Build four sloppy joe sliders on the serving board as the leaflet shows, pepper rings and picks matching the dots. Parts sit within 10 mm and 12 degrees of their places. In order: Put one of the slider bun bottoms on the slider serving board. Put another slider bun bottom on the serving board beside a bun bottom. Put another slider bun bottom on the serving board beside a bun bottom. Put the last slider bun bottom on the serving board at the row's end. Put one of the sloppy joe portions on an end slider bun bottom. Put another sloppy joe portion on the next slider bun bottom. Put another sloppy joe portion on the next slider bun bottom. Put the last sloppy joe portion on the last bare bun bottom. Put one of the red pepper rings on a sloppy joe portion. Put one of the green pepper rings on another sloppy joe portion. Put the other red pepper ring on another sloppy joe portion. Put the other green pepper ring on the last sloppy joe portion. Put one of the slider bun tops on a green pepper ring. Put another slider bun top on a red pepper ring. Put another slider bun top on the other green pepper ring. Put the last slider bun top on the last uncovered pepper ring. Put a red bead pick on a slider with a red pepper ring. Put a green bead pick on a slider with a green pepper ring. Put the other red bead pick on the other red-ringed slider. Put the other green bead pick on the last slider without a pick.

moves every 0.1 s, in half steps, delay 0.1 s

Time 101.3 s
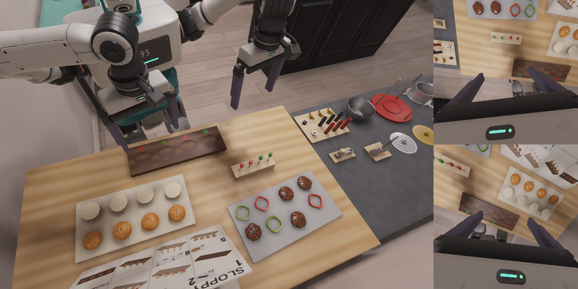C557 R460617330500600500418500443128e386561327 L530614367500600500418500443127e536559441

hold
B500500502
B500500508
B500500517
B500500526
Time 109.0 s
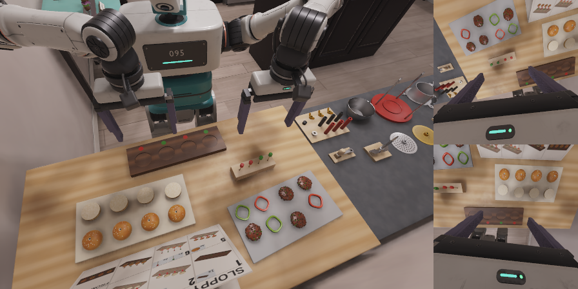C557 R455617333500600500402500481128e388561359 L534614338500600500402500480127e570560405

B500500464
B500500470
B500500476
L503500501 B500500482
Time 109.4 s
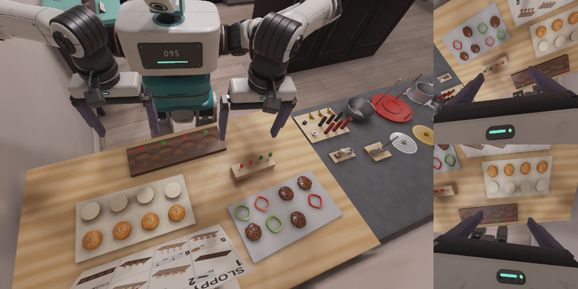C557 R443617334500600500400500492128e378561369 L522614330500600500400500492127e564560391

R502500499 B500500488
hold
hold
hold
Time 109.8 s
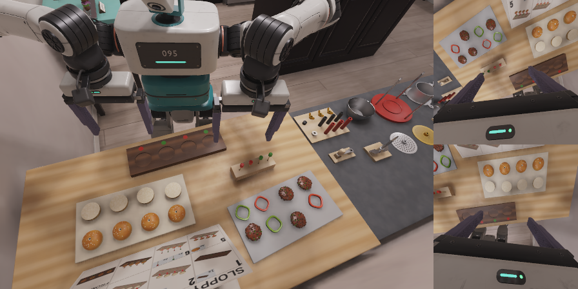C557 R441617334500600500400500494128e376561371 L520614329500600500400500494127e563560389

hold
hold
R493510493500498500460 L510510493500498500460
R482524483500498500460 L523522485500496500460
R466544467500496500460 L542542472500492500460
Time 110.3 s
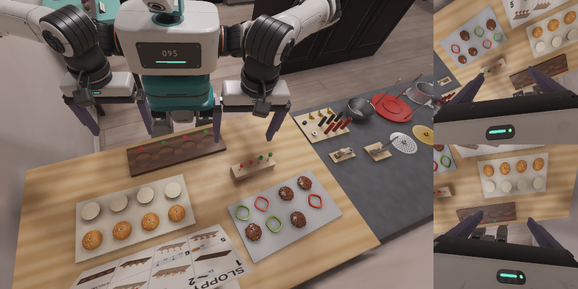C557 R440618333500600500400500493128e375563370 L522615328500600500400500493127e565561389

R456560455500494500500 L557556462500490500500
R450570449500492500500 L565564457500488500465
R447572449500492500462e470538491 L568566455500488500500
R447572449500492500500e474536493 L568566455499488498500
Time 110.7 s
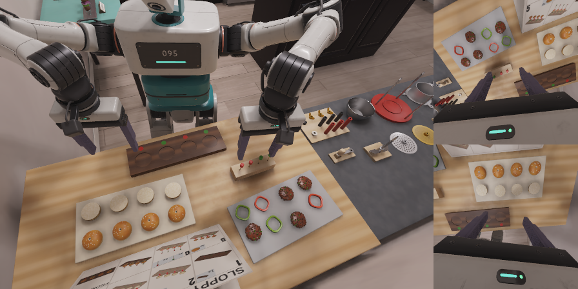C557 R430632324500600501401500488088e369572367 L534628320500600501401500485070e569569386

R447570449498492501500e477538491 L568566455499488498500
R444572448498492501500e480540492 L568566455497488499500e513546480
R446572447498492501500e484538491 L568566455497488499500
R447570449498492501500 L568566455500488500500
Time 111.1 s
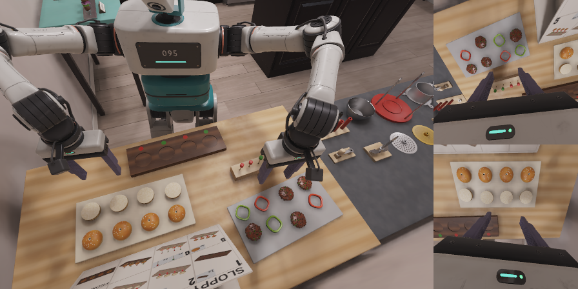C557 R418648312500600501402500482074e365580365 L549643310500600500403500476070e571578381

R447570449500492500500 L567566453500488500500
R448572451499494498500 L567568453499488498500
R453568454497494499500 L568566455499488498500
R467550469498494501500 L563562458499488498500
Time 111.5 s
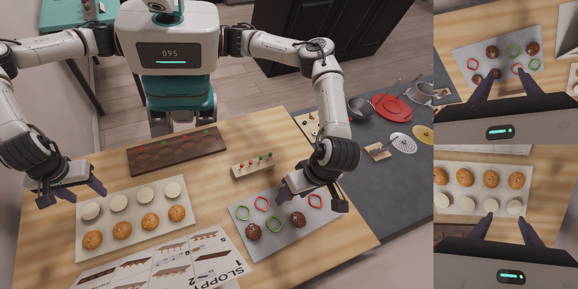C557 R406663301501600501403501476074e363590362 L564657300499600501406500467070e567589373

R483532482 L557560460497490499500
R493516493 L542548470496494498500
R496506498 L524534482499496498500
L511516491499498498500
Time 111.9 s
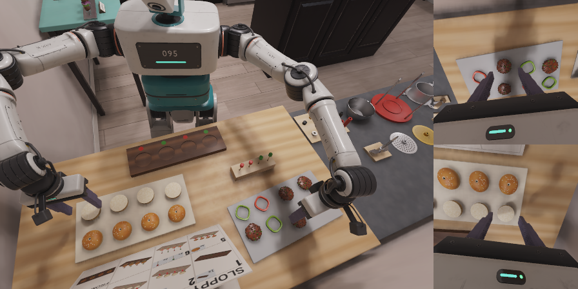C557 R403670298500600500403500474074e364592361 L576669293500600500408500461070e559600366

R500500500
hold
hold
L499500498
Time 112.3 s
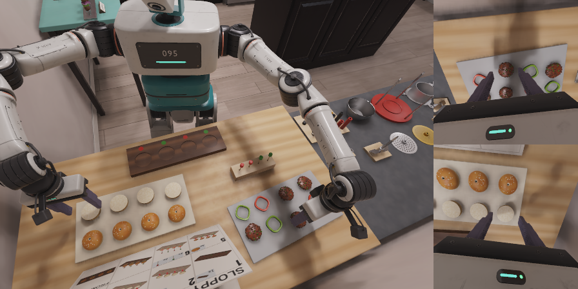C557 R403670298500600500403500474074e364592361 L576671292500600500408500460070e559601365

hold
R500506500
R500518500
R501532502
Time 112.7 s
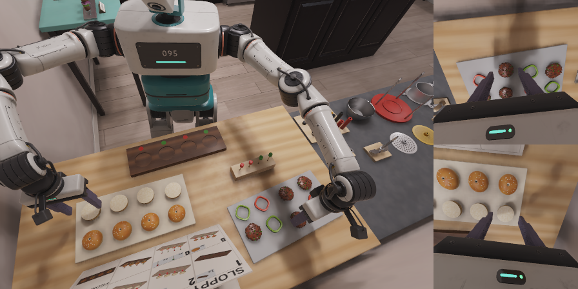C557 R403671298500600500403500474074e364593361 L576671292500600500408500460070e559601365

R501542502
R502540499
R500528500e502504499
R500514500
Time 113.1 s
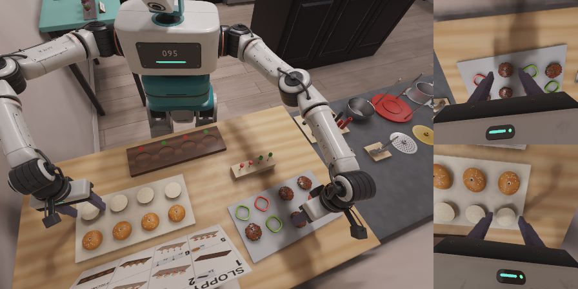C557 R403679298500600500403500474074e364596360 L576671292500600500408500460070e559601365

R500506500
hold
hold
R500498500500500500471
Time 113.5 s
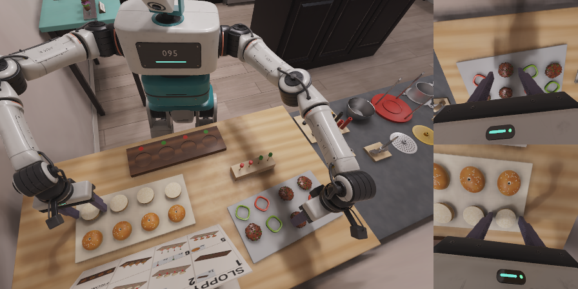C557 R403680298500600500403500474074e364596360 L576671292500600500408500460070e559601365

hold
hold
hold
hold
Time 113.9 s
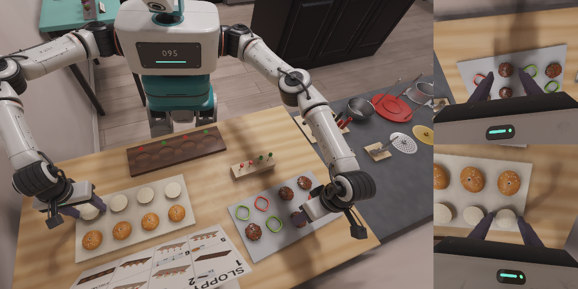C557 R403680298500600500403500474056e364596360 L576671292500600500408500460070e559601365

hold
R500494500
R504478502
R518462512
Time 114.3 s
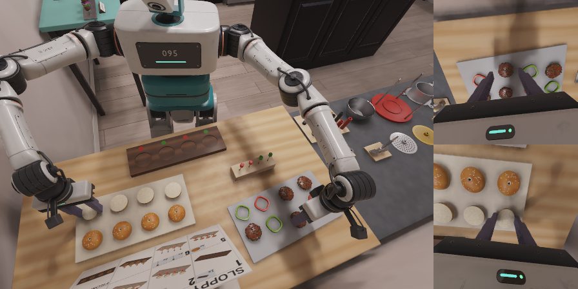C557 R403678298500600500403500474048e364595360 L576671292500600500408500460070e559601365

R540452531
R564458549
R578476559
R585492563500500500500
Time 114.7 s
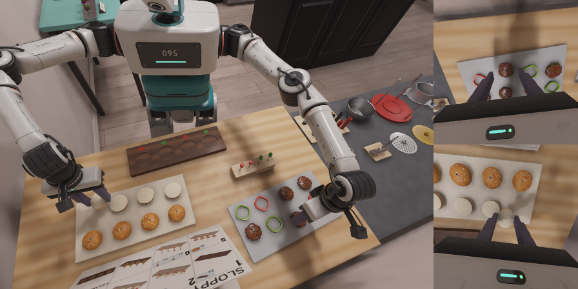C557 R416670307500600500403500474047e365590361 L576671292500600500408500460070e559601365

R586500565e526480492
R586502565
R586504565
R588502564
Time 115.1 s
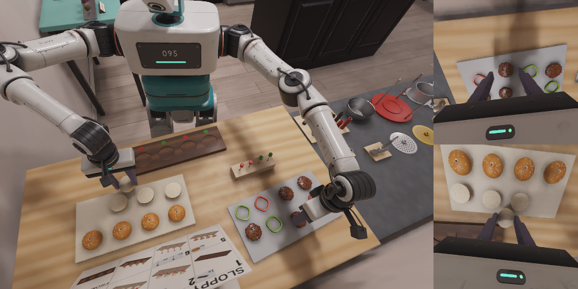C557 R435670322499600499403499474047e372586359 L576671292500600500408500460070e559601365

R586502565
R586504565e559484485
R586504565
R586504565
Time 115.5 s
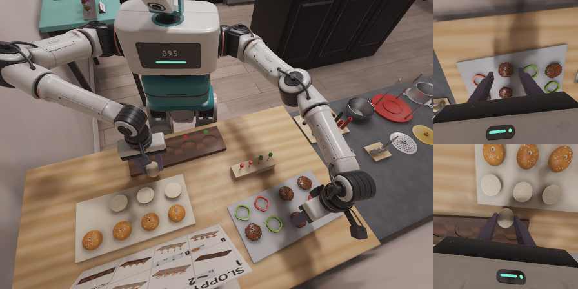C557 R454671336499600499403499474047e385583355 L576671292500600500408500460070e559601365

R586504565
R586502565
R586502565
R586504565e583494502
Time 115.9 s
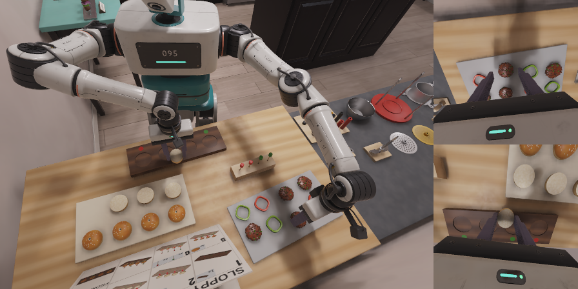C557 R473671350499600500403499474047e402582353 L576671292500600500408500460070e559601365

R585504563e588492509
R585502563
R584504562
R571510553
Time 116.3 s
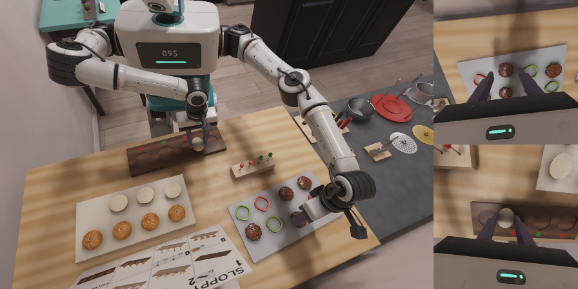C557 R492672364499600500403499474047e422582356 L576671292500600500408500460070e559601365

R549512537
R528510520
hold
hold
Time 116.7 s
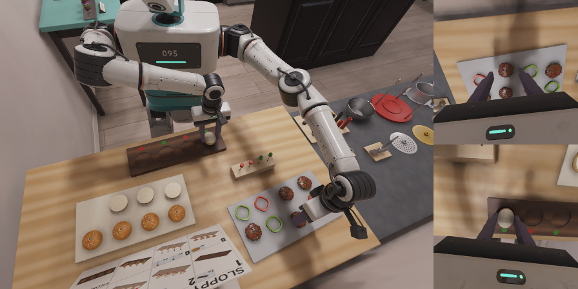C557 R500674370500600500403499474047e429584358 L576671292500600500408500460070e559601365

hold
hold
R498512501
R498522501
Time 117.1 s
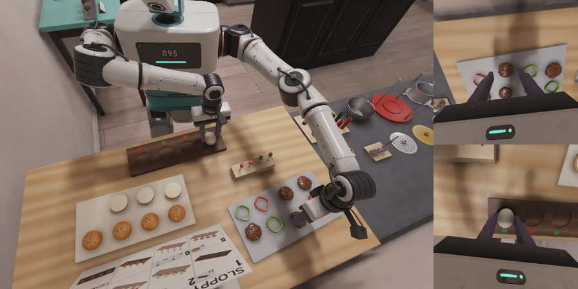C557 R499675370500600500403500474047e429584358 L576671292500600500408500460070e559601365

R498520501
R500512500500500500527
hold
hold
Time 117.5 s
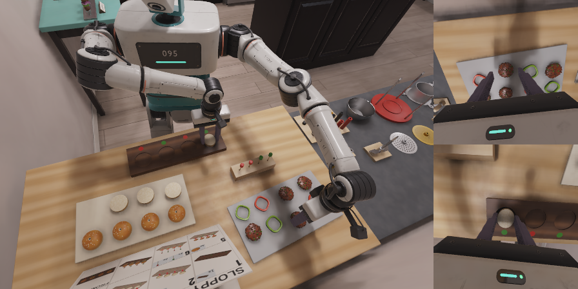C557 R499678370500600500403500474059e430585357 L576671292500600500408500460070e559601365

hold
R500498500
R500486500
R498470497
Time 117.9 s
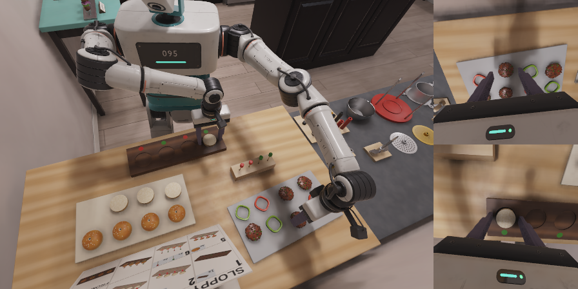C557 R499677370500600500403500474074e429585357 L576671292500600500408500460070e559601365

R490450481
R477440462
R465452439
R455474424e446494488
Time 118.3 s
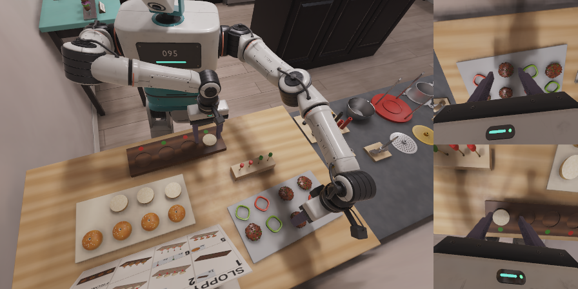C557 R495666362500600500403500474074e422581356 L576671292500600500408500460070e559601365

R452492417e446502488
R451502415e451510487
R449508416e453516488
R448508414500500500500e457516490
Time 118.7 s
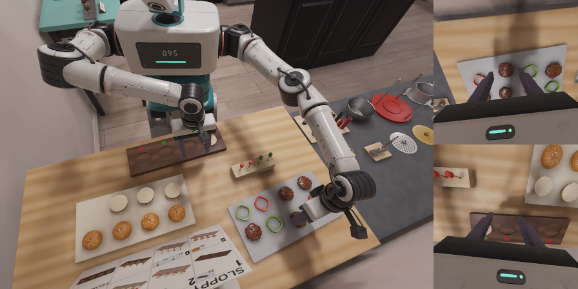C557 R484666343500600500403500474074e411583353 L576671292500600500408500460070e559601365

R450508413e464516493
R451508415
R453510418
R457512425
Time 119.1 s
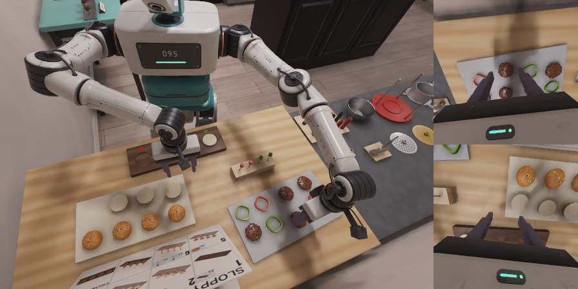C557 R473667325501600501403501474074e403587352 L576671292500600500408500460070e559601365

R466514446
R482512469
R493506486
hold
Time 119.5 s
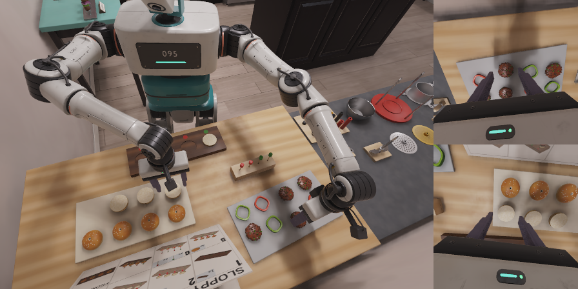C557 R468670317500600501403501474074e402590351 L576671292500600500408500460070e559601365

hold
hold
R501514502
R501528502
R500540500
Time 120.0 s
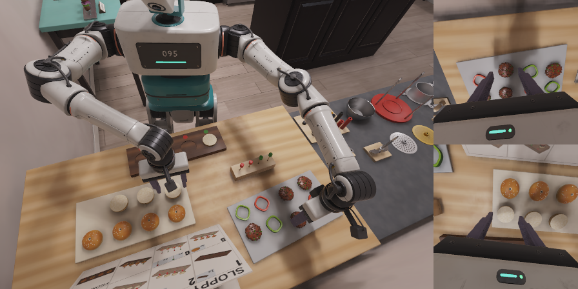C557 R468672317500600500403500474074e402591351 L576671292500600500408500460070e559601365

R500544500498500501500
R501534502
R501520502
R500508500
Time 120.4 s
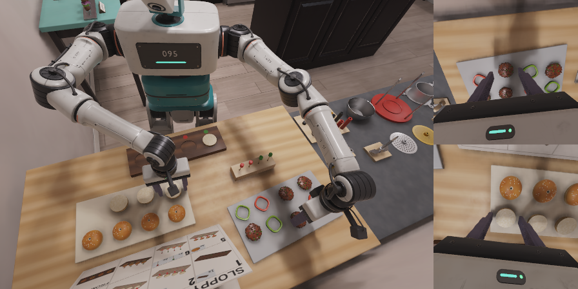C557 R468680317500600499403500474074e403595350 L576671292500600500408500460070e559601365

hold
hold
R500500500500500500470
hold
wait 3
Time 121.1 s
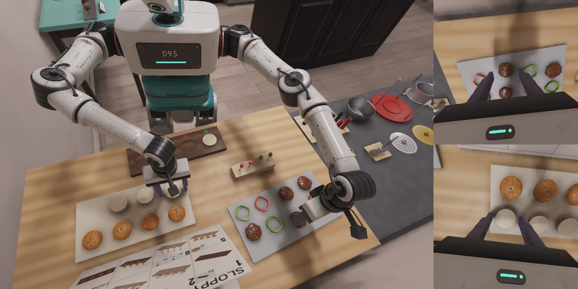C557 R468680317500600499403500474057e403595350 L576671292500600500408500460070e559601365

hold
hold
hold
R499494503
